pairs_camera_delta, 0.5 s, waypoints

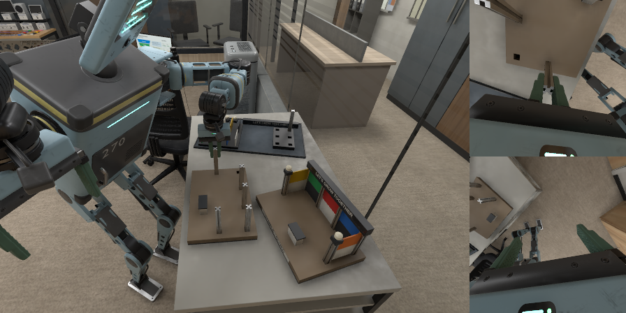R -265 91 367, 0 77 64, -41 58 -70, 110. L -73 -10 916, 0 78 63, -100 5 -7, 16. Base. Camera 699, 1 -77 -63

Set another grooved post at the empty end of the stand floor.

R: position x=+0 y=+0 z=+0 | L: position x=+0 y=+11 z=+9 grip=-16 | base forward=+0 left=+0 turn_left=+0.0
